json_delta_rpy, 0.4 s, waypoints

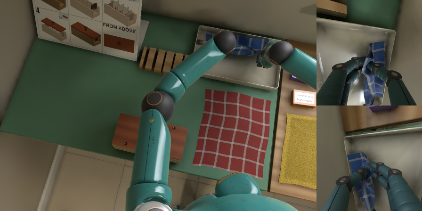R 669 -123 66, 44 -6 -90, -89 12 -44, 0, tips 0 -7 146, 12 6 147, -12 7 148. L 691 49 66, 43 -5 -90, 89 -11 44, 0, tips 0 3 144, 12 -11 145, -12 -8 147. Base. Camera 95 217 1121, 31 3 -95, 9 -100 -1

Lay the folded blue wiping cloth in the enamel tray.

{"right": {"position": {"x": -34.9, "y": 4.6, "z": -31.8}, "rotation": {"roll": 1.8, "pitch": 12.5, "yaw": 0.2}, "thumb": {"thumb_x": 0.0, "thumb_y": 19.0, "thumb_z": -10.3}, "index": {"index_x": 0.0, "index_y": -14.3, "index_z": -6.6}, "middle": {"middle_x": 0.0, "middle_y": -16.4, "middle_z": -8.3}}, "left": {"position": {"x": -33.0, "y": 4.2, "z": -30.8}, "rotation": {"roll": 1.5, "pitch": 12.0, "yaw": 0.2}, "thumb": {"thumb_x": 0.0, "thumb_y": -13.9, "thumb_z": -7.3}, "index": {"index_x": 0.0, "index_y": 6.9, "index_z": -2.6}, "middle": {"middle_x": 0.0, "middle_y": 14.2, "middle_z": -5.4}}, "base": {"forward": 0.0, "left": -0.3, "turn_left": 0.0}}
